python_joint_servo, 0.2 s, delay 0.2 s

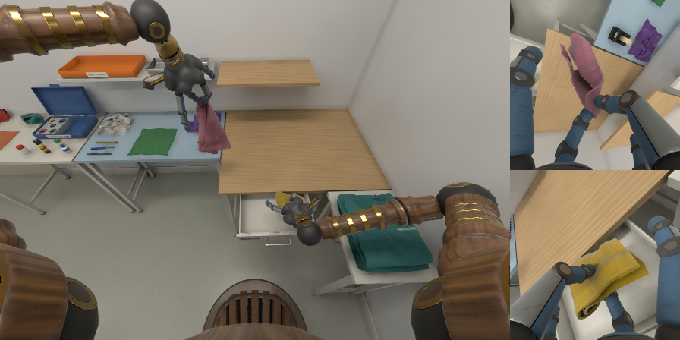R joints 54 70 -143 129 -13 -80 -71, 543 -177 843, 75 2 -66, -66 -2 -75, 8, tips 0 -12 178, 116 0 177, -1 16 180, -116 0 177. L joints 53 109 -88 108 -85 68 128, 744 203 1263, 36 -12 -93, 35 94 1, 0, tips 0 11 176, 116 0 177, 1 -9 175, -115 0 177. Torso joints 421. Base. Head 0 52. Camera 112 0 1658, 61 0 -79, 0 -100 0
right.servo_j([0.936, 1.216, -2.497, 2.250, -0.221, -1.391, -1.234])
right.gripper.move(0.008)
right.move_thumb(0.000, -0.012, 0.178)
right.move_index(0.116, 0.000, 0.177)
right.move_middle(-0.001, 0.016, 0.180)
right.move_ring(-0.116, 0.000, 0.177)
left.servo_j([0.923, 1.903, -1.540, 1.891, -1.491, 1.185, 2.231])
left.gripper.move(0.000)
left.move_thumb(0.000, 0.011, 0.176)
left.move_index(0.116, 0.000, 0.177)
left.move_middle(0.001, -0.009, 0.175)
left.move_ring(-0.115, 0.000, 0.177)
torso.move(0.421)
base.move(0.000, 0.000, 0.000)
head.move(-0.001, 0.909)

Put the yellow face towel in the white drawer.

right.servo_j([0.954, 1.236, -2.517, 2.239, -0.221, -1.345, -1.224])
right.gripper.move(0.000)
right.move_thumb(0.000, 0.016, 0.159)
right.move_middle(0.000, -0.026, 0.148)
right.move_ring(-0.116, 0.000, 0.176)
left.gripper.move(0.001)
left.move_thumb(0.000, -0.010, 0.161)
left.move_middle(0.000, 0.021, 0.152)
head.move(0.000, 0.909)
